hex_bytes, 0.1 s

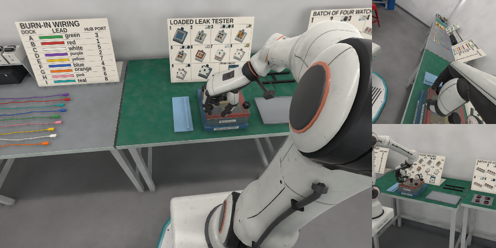R 120 551 459, 0 100 0, -98 0 17, 18, tips 22 38 177, 22 94 178, 9 61 106, -14 57 94, -30 56 84. Base. Head -6 54. Camera 673, 0 81 59, 100 0 0

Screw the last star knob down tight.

78C85B80A800800800DC6800800800800800800800800800800800800800800800800800800800800
